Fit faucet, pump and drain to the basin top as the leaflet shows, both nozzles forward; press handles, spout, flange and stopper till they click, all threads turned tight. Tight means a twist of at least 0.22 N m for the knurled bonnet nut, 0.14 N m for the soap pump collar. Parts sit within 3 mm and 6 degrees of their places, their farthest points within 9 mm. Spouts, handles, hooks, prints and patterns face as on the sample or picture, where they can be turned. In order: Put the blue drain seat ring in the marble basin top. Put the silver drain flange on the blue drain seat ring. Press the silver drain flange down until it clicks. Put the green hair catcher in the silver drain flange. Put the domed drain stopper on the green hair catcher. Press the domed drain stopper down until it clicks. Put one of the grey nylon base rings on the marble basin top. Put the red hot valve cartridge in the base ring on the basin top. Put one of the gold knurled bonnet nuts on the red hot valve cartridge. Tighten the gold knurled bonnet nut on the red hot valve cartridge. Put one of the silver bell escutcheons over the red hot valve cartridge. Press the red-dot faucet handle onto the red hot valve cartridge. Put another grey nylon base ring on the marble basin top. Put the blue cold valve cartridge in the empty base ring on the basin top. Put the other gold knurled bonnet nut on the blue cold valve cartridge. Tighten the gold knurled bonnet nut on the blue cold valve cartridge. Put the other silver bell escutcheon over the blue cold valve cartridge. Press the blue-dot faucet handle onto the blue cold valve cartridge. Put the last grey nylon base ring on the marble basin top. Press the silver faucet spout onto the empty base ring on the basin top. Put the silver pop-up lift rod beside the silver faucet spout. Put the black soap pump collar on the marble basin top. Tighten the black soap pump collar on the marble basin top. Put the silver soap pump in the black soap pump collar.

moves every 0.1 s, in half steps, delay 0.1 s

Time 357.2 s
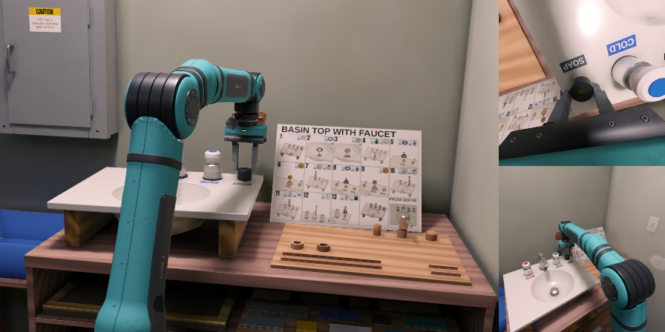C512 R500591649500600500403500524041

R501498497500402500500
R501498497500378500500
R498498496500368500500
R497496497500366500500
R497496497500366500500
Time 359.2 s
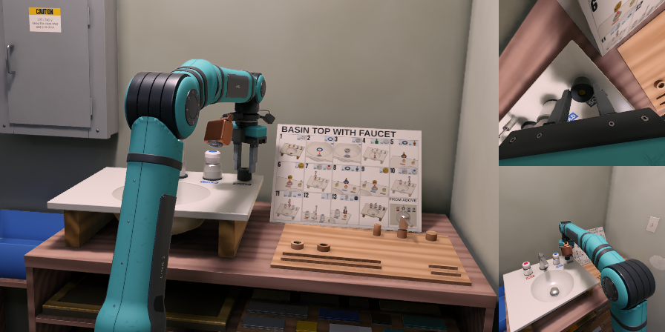C512 R500591649500600501575501434041

R498496496498634501500
R498496496498636501500
R498496496498632501500
R500496496497608499500
R500496496497580499500
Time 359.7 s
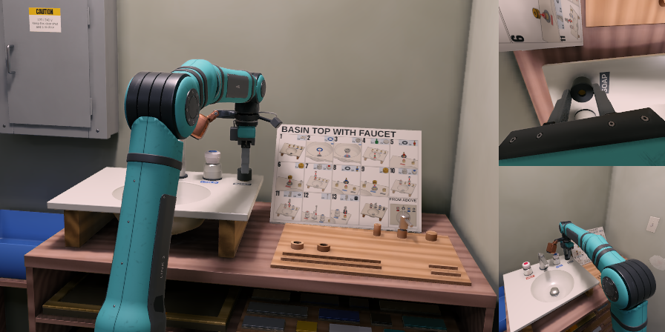C512 R500591649500600501485501401041

R498496496497556499500
R498496496498548501500
R499496498498546501500
R499496498498550501500
R499496498498572501500
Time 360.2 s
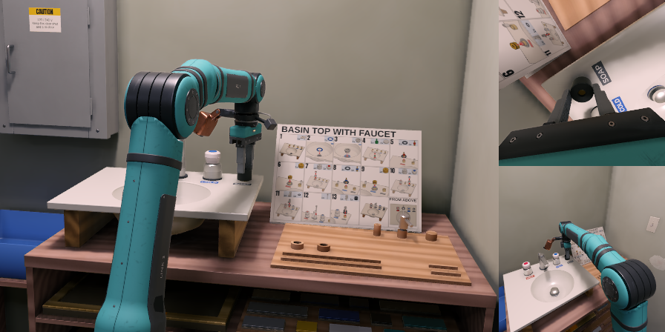C512 R500591649500600501453501412041

R499496498498600501500
R499496498498622501500
R499496498498626501500
R499496498500606500500
R499496498500578500500
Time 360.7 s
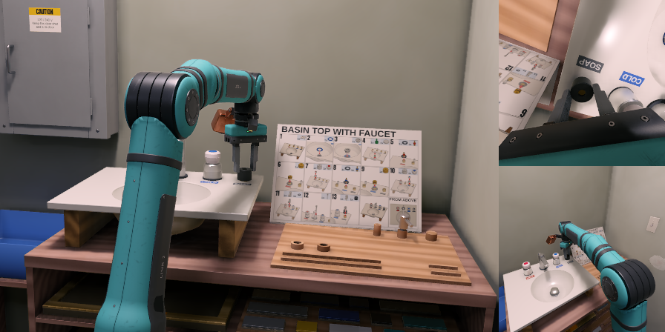C512 R500591649500600500406500465041

R501496497500558500500
R501496497500548500500
R501496497500546500500
R501496497500544500500
R501496497500544500500
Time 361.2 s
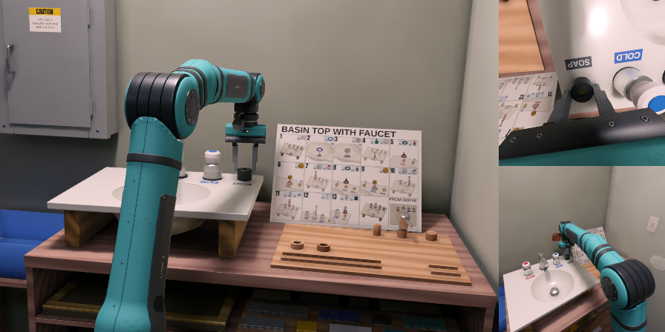C512 R500591649500600500400500509041

R501496497500540500511
R501496497500516500500
R501496497500484500500
R498498501500438500500
R497498499502402499500
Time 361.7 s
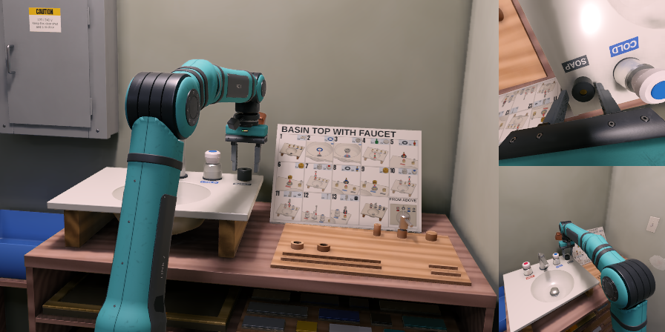C512 R501591649500600499402500519052

R497498499502378499500
R497498499502368499500
R497498499500366500500
R497498499500366500500
R499498498500366500500
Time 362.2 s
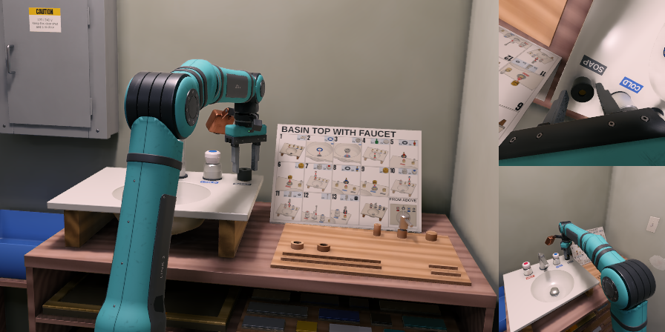C512 R500591649501600500422501438052

R498496496501366502500
R499496498500366500500
R499496498500366500500
R499496498500366500500
R497498499500366500500
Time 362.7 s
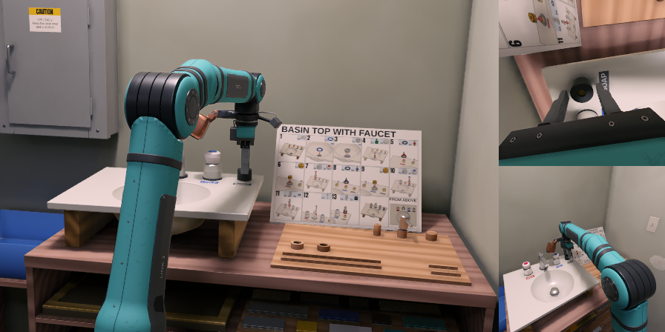C512 R500591649500600501505501400052

R497498499500366500500
R497498499500372500500
R498498496499394498500
R498496496499424498500
R498496496499458498500
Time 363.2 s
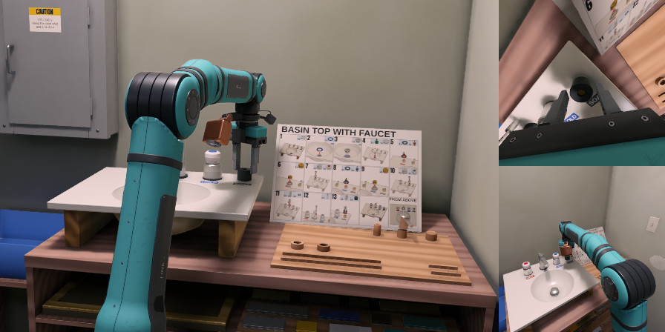C512 R500591649500600500580501440052

R497496499
R497498499500494500500
hold
hold
hold
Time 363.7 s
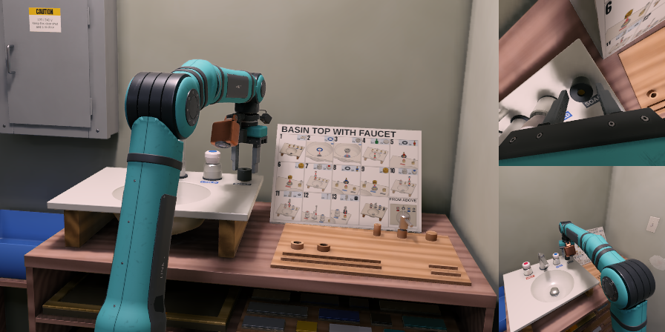C512 R500591649500600500587500452052

R499496498500516500485
R499496498500536500500
R499496498500570500500
R501498497500600500500
R501498497500622500500
R501496497499632498494
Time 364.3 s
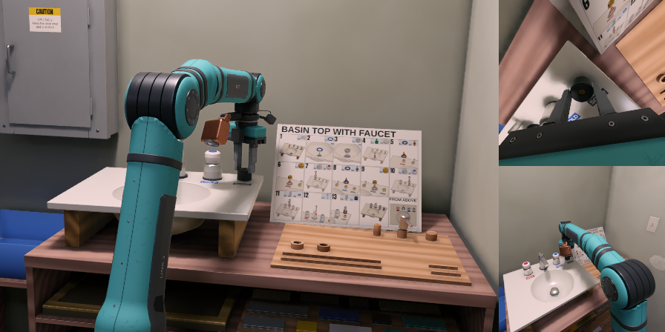C512 R500591649500600500562500422041

R501496497499636498500
R501496497500630500500
R501496497498608501500
R501496497498580501500
R501496497497558499500
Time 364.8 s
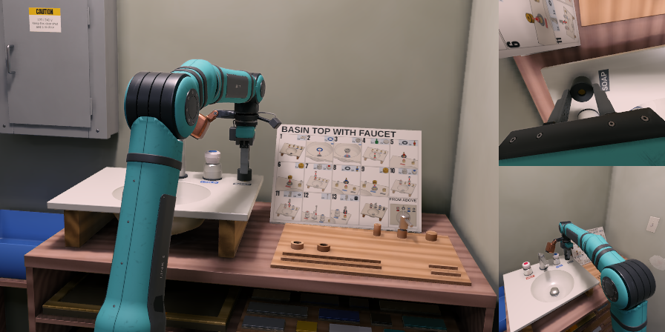C512 R500591649500600501485501401041

R501496497499548498500
R501496497497546499500
R501496497498550501500
R501496497498572501500
R501496497498600501500
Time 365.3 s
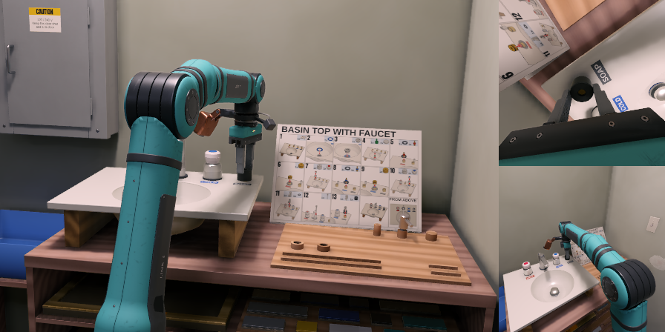C512 R500591649500600500446500416041

R501496497498622501500
R501496497498628501500
R501496497498606501500
R501496497498580501500
R501496497500558500500
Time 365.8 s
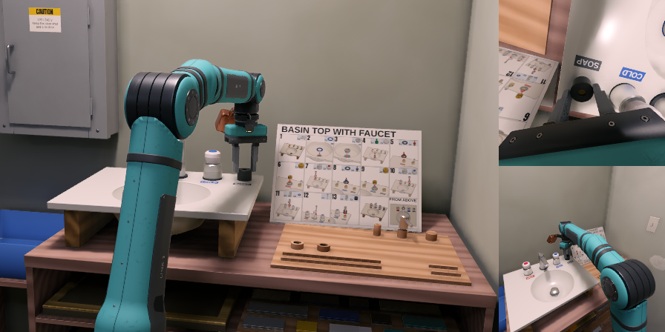C512 R500591649500600500404500472041

R501496497500548500500
R501496497500546500500
R501496497500544500500
R501496497500546500500
R501496497500540500511
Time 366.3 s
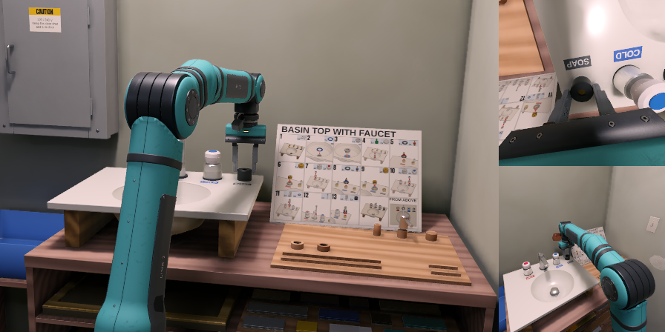C512 R500591649500600500400500509041

R501496497500518500500
R501498497500484500500
R498498496500438500500
R497498497500402500500
R497498497500378500500
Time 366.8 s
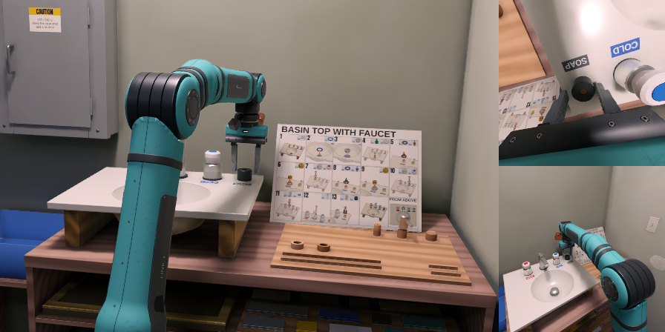C512 R501591649500600500400500507052

R497498499500370500500
R499498498500366500500
R499496498500366500500
R499496498501366502500
R499496498501366502500
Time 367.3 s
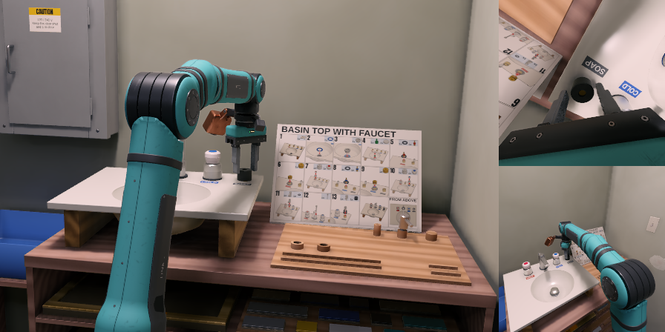C512 R500591649500600500427500431052

R499498498501366502500
R497498499502366499500
R497498499502366499500
R497496499500366500500
R499496498500366500500
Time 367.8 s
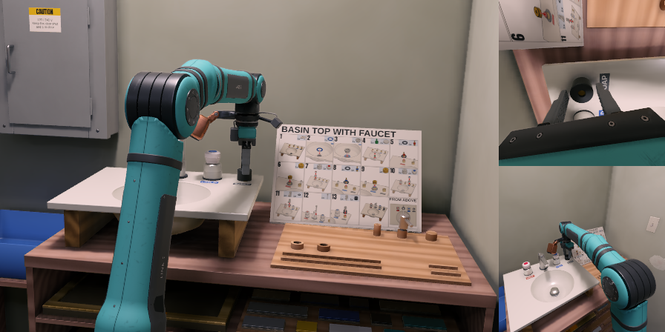C512 R500591649500600501514501401052

R499496498500370500500
R498498496500394500500
R497498497499426498485
R497498499499472498500
R497498499499514498500
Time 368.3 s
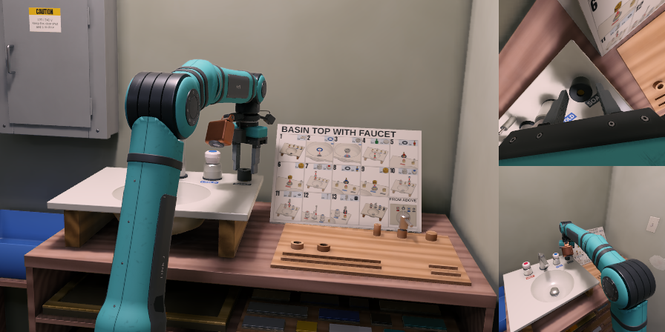C512 R500591649499600500583501443051

R501498497500562500500
R501498497500600500500
R501496497500624500495
R501496497500634500500
R501496497500636500500
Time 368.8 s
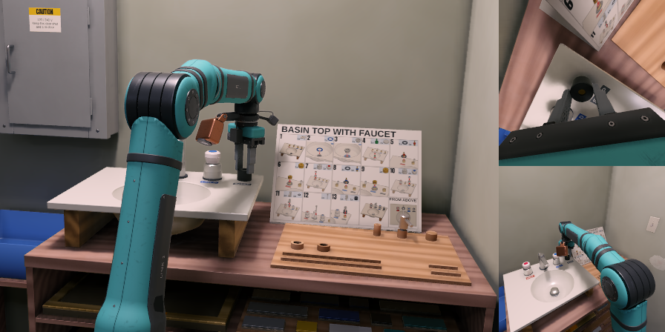C512 R500591649500600500555500416041

R501496497499632498500
R501496497499608498500
R501496497499580498500
R501496497500558500500
R501496497500550500500
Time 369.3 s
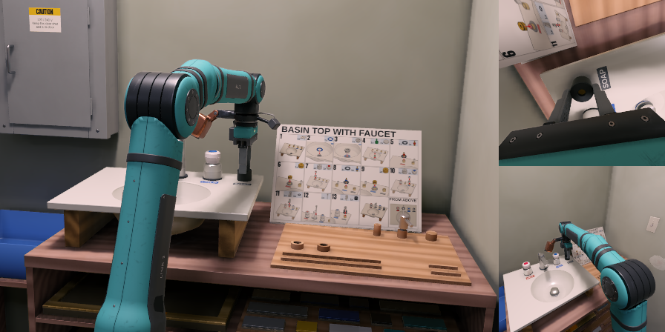C512 R500592649500600500475500403041

R503496497500548500500
R503496497499552498500
R503496497497574499500
R501496497497602499500
R500496496497624499500
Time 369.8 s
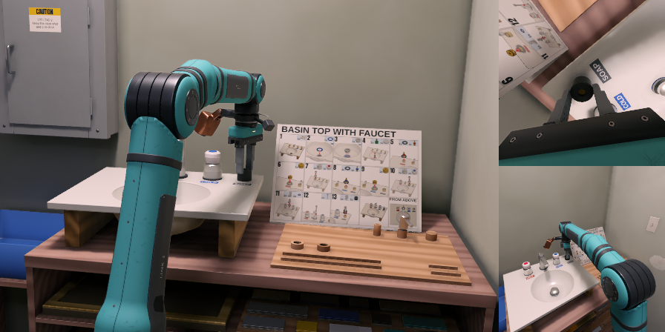C512 R500592649500600501442500418041

R501496497499628498500
R501496497499608498500
R501496497500580500500
R501496497500558500500
R501496497500550500500
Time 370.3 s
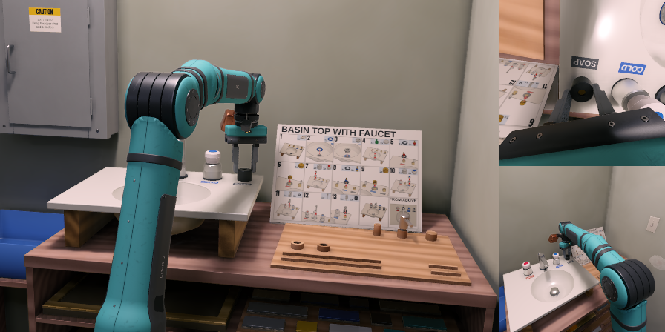C512 R500592649500600500402500482041

R501496497500548500500
R501496497500546500500
R501496497500546500500
R501496497500542500512
R501496497500518500500
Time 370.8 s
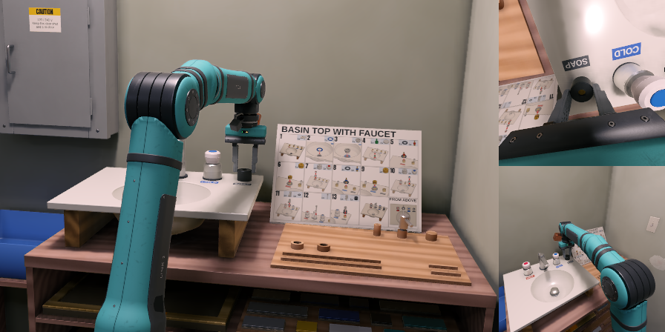C512 R500592649500600500401500515041

R501496497500486500500
R499498498500436500500
R497498497500396500500
R497498497500368500500
R497498497502358499500
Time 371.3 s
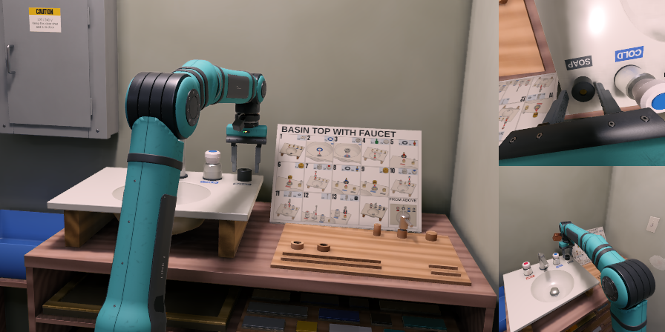C512 R500592649500600500401500488053

R499498498502356499500
R499496498502356499500
R499496498500356500500
R497496499500356500500
R497498499500356500500
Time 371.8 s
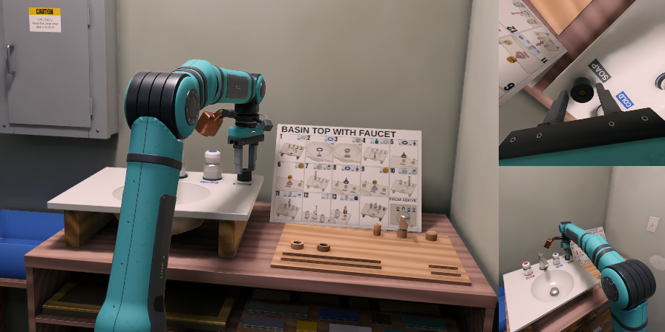C512 R500592649500600500449501414053

R499498498500356500500
R499498498500356500500
R499496498500362500500
R497496499500386500500
R497496499500420500500
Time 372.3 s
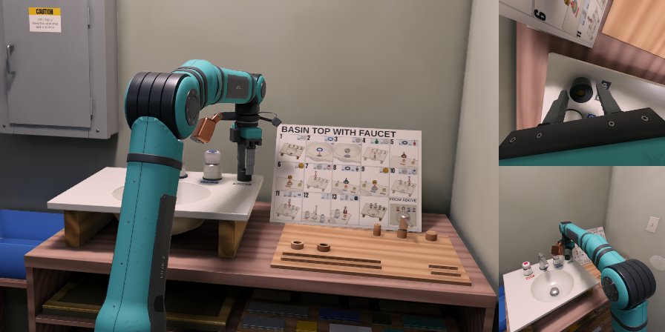C512 R500592649500600501546501411053

R497498497499456498500
hold
R498498496499494498500
hold
hold
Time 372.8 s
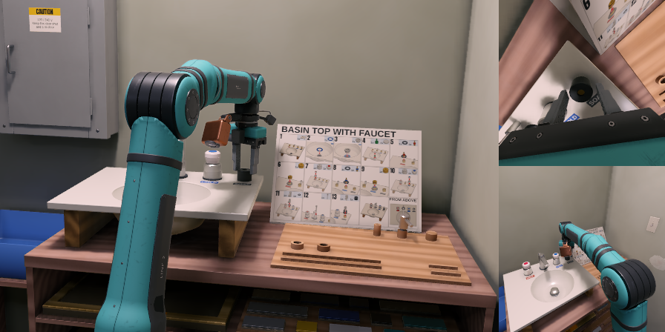C512 R500592649500600500575500434053

hold
R497496499500516500485
R497496499500534500500
R497496499500572500500
R501496497500606500495
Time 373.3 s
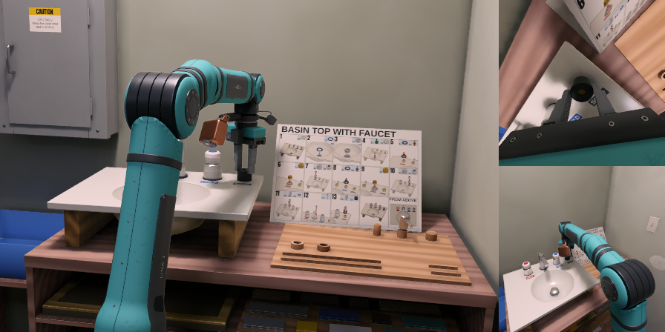C512 R500592649500600500568500427041

R501496497500632500500
R501496497500638500500
R501496497500616500500
R501496497500586500500
R501496497499562498500
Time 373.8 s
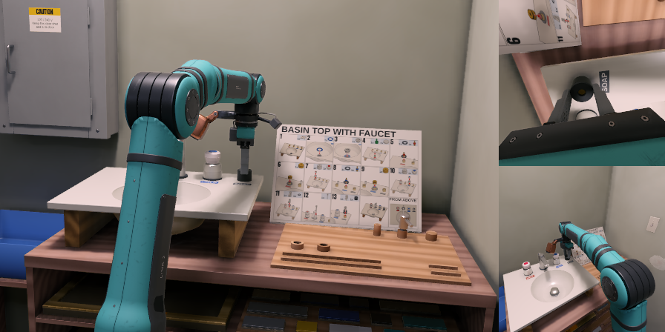C512 R500592649500600500491500400041

R501496497499552498500
R501496497499548498500
R501496497500554500500
R501496497500578500500
R501496497499608498500
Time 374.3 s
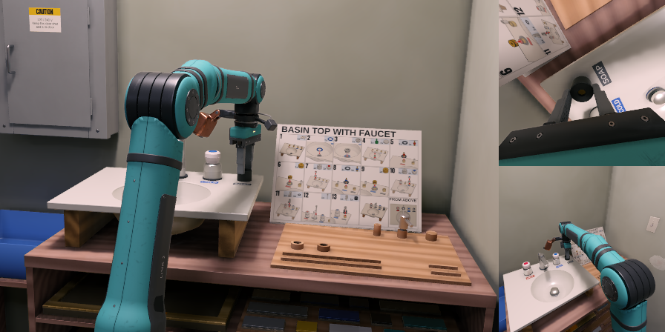C512 R500592649500600500454500411041

R501496497499632498500
R501496497499642498500
R501496497499644498500
R501496497500638500500
R501496497499606498500
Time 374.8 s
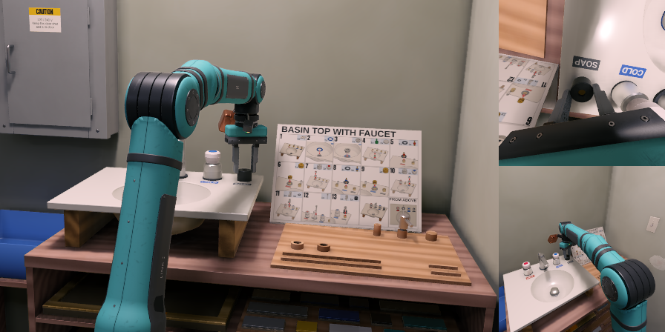C512 R500592649500600500402500482041

R499498498500474500500
hold
hold
hold
R499498498
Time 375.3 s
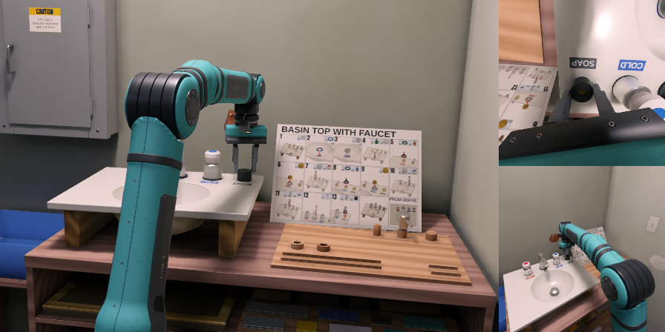C512 R500592649500600500402500483040

R499498498502502499500
R499498498502516499500
R499498498502532499500
R499498498502544499500
R499498498502546499500
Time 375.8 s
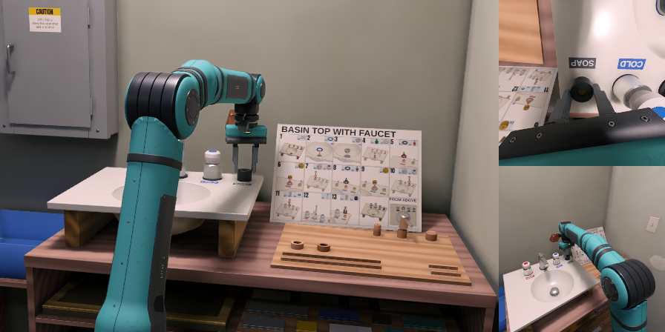C512 R500592649500600500400500494040

hold
R499498498500518500500
hold
hold
hold
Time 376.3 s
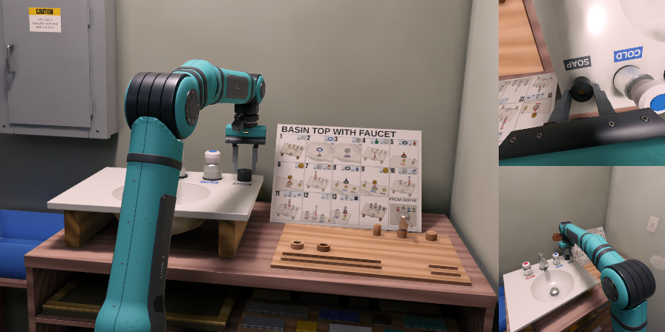C512 R500592649500600500400500506040

R499498498499504498515
hold
hold
hold
hold
hold
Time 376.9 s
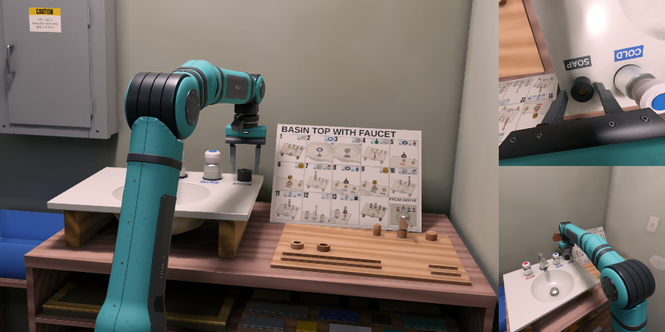C512 R500592649500600500400500508055

R499484498
R501468497
R516444491501512502500
R539430484501528502500
R577434473500556500500
R610450462500580500485
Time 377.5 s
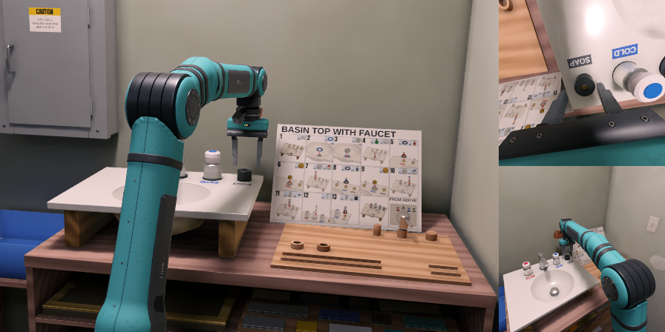C512 R502585648500600500401500513055

R634476454499598498500
R646496449500608500500
R649512448499610498500
R650522449499610498500
R650526449497608499500
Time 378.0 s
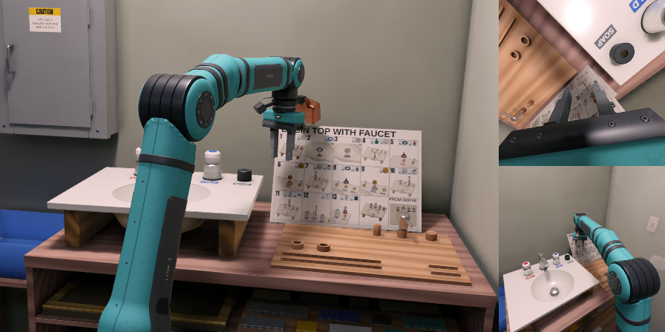C512 R531581639499600500435499576040

R650528449499608498500
R649530448499608498500
R647532448499610498500
R647530448497610499500
R647530448497610499500
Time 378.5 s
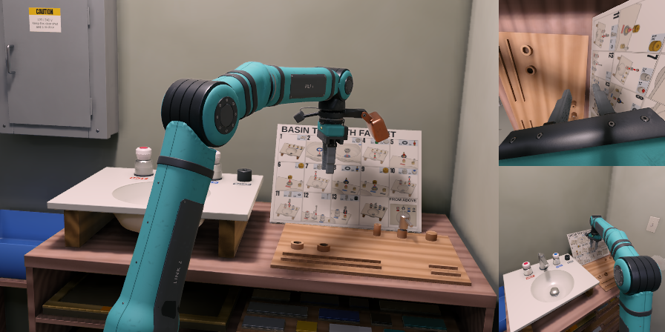C512 R559586630500600500499500600040

R650530449497608499500
R647532448499608498500
R642536451499604498500
R631542455499596498500
R608548462499578498500
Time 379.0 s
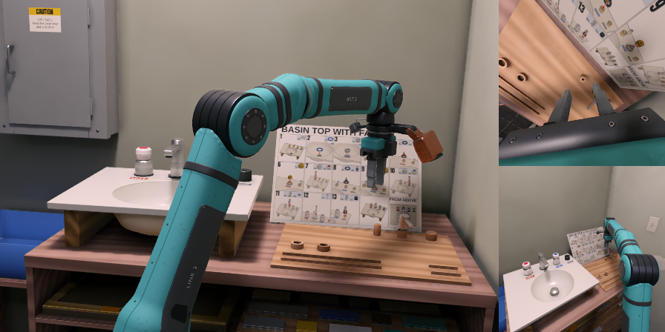C512 R592594619500600500574500567040

R581552471500560500500
R548546480500536500500
R523536488500518500500
R507520495
R499506498499502498500
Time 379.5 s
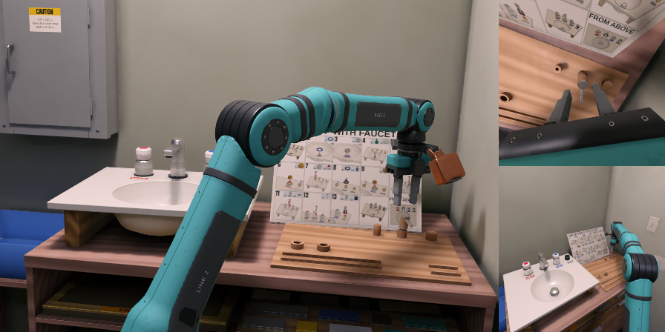C512 R606604615500600500592500538040

hold
hold
hold
R498512496
R498526496
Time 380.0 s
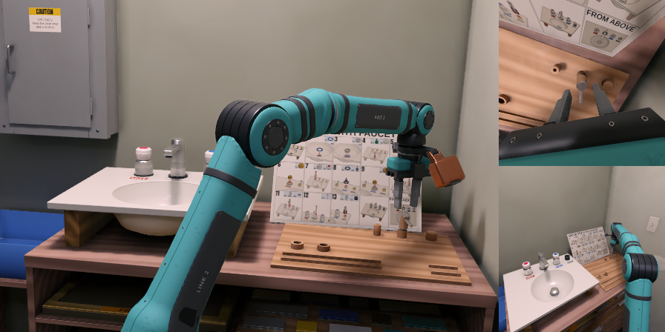C512 R606605614500600500593500538040

R500546496
R498554496
R498550496
R497536497
R497518499
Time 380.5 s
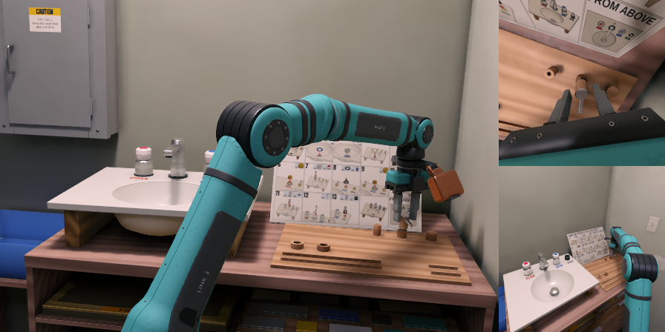C512 R606615614500600500593500538040

hold
hold
R499496498500500500477
R499496498
hold
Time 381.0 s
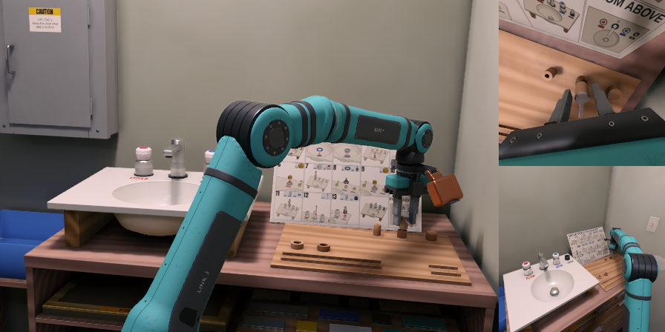C512 R606616614500600500593500538028

hold
hold
R499498498500500500492
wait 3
R499484498
R497470499
R497450499
R493434499
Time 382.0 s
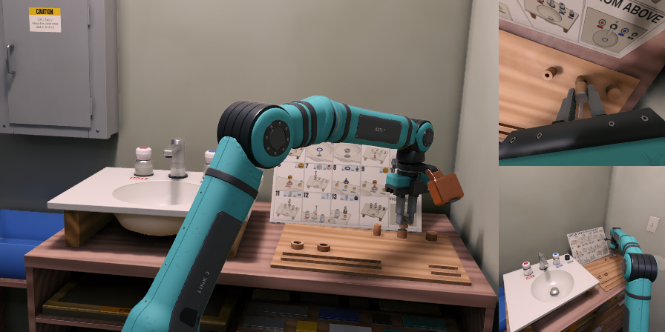C512 R606615614500600499593501538023

R480420504
R459412510
R428414521500504500500
R404424529499506498500
R384440534499508498500
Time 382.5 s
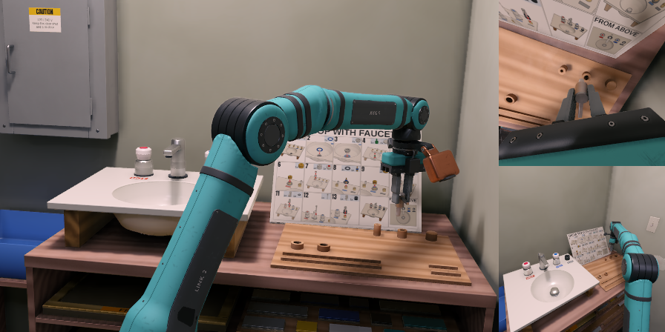C512 R601600616500600500593500537023

R373450539500506500500
R371458540498508501500
R370460540498508501500
R370464540498508501500
R367462539498508501500
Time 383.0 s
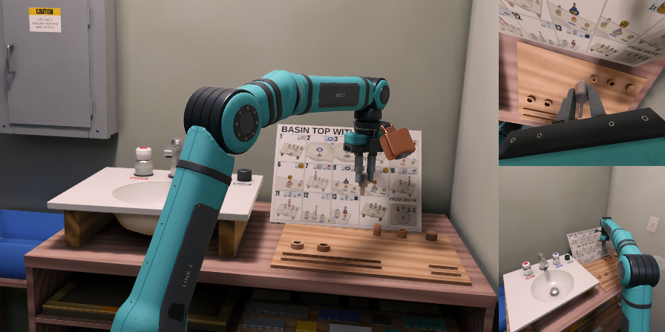C512 R574589625501600498595500531023

R369462539
R370462540498508501500
R370464540498508501500
R370464540498508501500
R367464539500508500500
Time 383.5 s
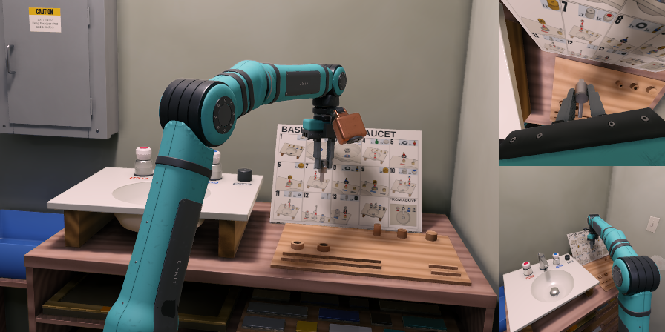C512 R550583632501600497596500527023

R367462539500508500500
R367464539498508501500
R370464540498506501500
R370468540498506501500
R371476540498508501500
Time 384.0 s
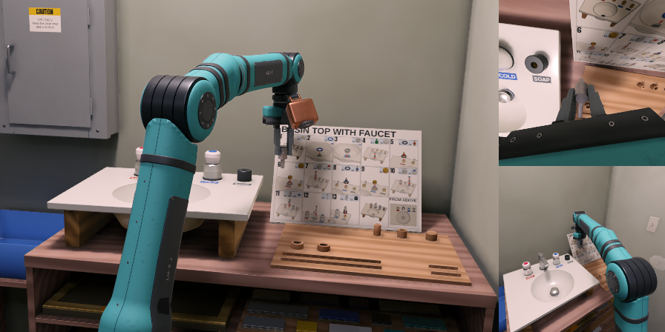C512 R523576641502600496598499521023

R384492534
R404510529501506502500
R436522518
R464524508
R486516502
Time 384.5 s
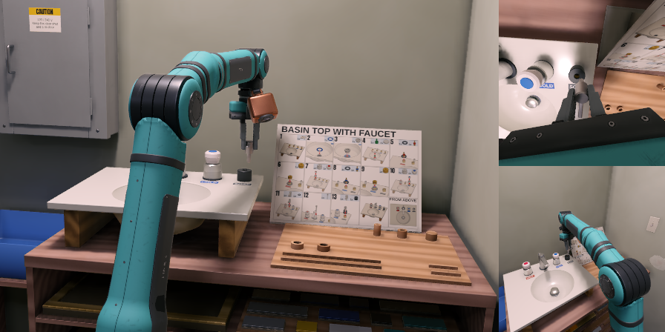C512 R502576648501600495599500517023

hold
hold
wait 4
R498500496
R498504496
R500508496499502498500
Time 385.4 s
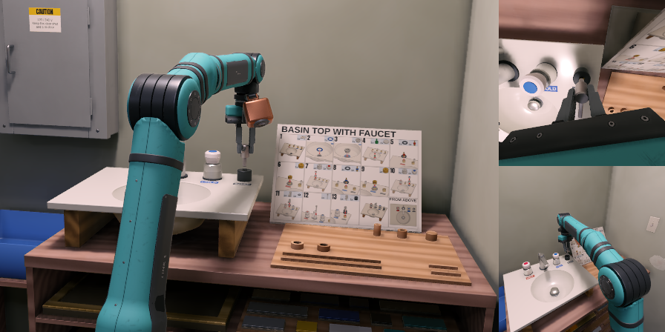C512 R500578648501600495599500517023

R498510496
R498512496
R497512497500500500500
R499512498
R499512498
